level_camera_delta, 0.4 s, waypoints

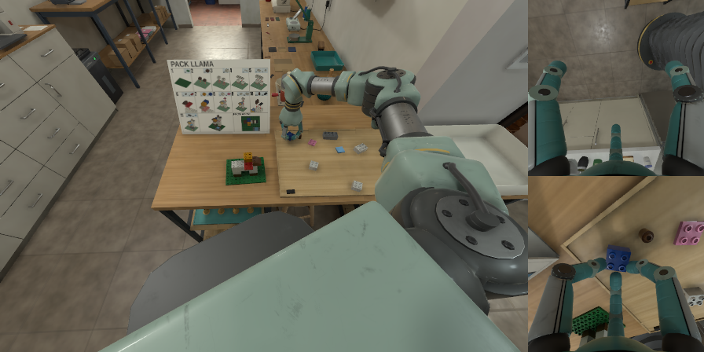R 108 559 588, 0 100 0, 48 0 -88, 19, tips 0 -24 146, 16 15 145, -6 3 139. L -520 270 -36, 0 100 0, 89 0 45, 142, tips 0 82 147, 71 -41 147, -71 -41 147. Base. Head -27 56. Camera 1436, 0 83 56, 100 0 0

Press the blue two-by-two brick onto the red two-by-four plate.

R450450430500476500485t500512495i492483494m500500500 L500500500500500500500 B500501500
